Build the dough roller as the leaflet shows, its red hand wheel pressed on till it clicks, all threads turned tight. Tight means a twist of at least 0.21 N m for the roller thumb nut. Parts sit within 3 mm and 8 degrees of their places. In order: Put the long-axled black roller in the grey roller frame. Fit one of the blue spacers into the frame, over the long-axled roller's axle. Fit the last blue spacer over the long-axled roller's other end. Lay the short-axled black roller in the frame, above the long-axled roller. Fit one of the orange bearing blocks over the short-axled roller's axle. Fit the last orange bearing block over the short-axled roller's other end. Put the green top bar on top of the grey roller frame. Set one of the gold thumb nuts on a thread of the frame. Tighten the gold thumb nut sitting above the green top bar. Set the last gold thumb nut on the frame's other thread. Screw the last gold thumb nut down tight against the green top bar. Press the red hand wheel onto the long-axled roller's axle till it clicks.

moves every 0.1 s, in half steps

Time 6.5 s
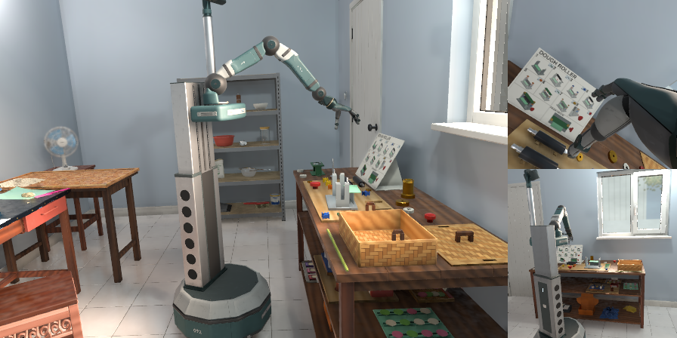C512 R627552757521597512598480495096t515488623i524605624m506606625e526445743

R498544499e500544500
R500544500e500544500
R500540500e500542500
R500542500e500542500
R500544500e500542500
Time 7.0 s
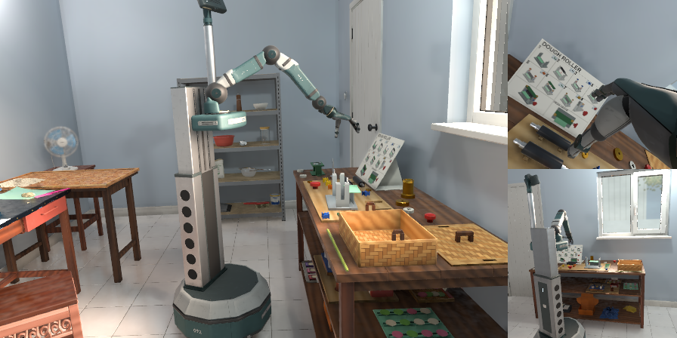C512 R627564757521597512598480495096t515488623i524605624m506606625e526456743

R500542500e500542500
R500538500e498540499
R498542499e498542499
R498546499e500544500
R500544500e500544500
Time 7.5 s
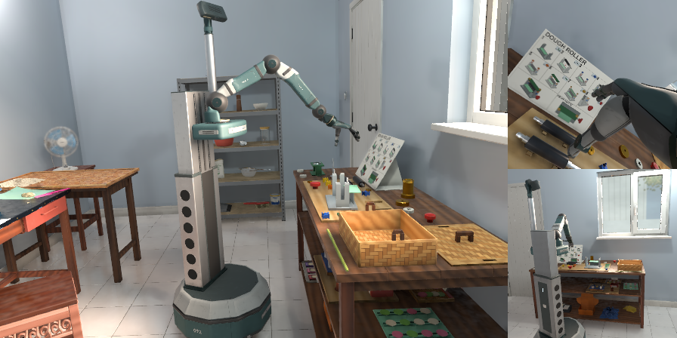C512 R627576757521597512598480495096t515488623i524605624m506606625e526468743

R500544500e500544500
R500542500e500542500
R500540500e500540500
R501538498e500540500
R500538500e498540499
